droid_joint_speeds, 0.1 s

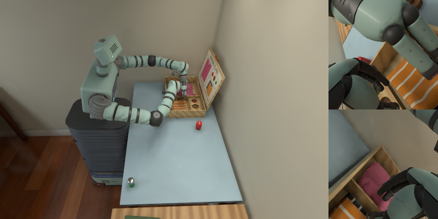R joints 83 22 -59 80 98 -63 -6, 525 138 123, 14 13 -98, 2 99 14, 30, tips 13 18 105, 18 61 105, 3 61 105. L joints 76 48 -49 79 116 -88 -26, 604 140 123, 17 14 -97, -2 99 14, 30, tips 12 -18 104, 18 -61 105, 3 -61 105. Torso joints 188. Base. Camera 410 -979 1042, 3 72 -70, 100 -2 2

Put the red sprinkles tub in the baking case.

[-0.03, 0.24, 0.00, 0.30, 0.03, -0.08, 0.17, 0.62, 0.000, 0.000, 0.000, 0.000, 0.000, 0.000, 0.000, 0.000, 0.000, 0.09, 0.02, -0.14, 0.13, -0.16, 0.30, 0.10, 0.58, 0.000, 0.000, 0.000, 0.000, 0.000, 0.000, 0.000, 0.000, 0.000, 0.000, 0.000, 0.000, 0.00]
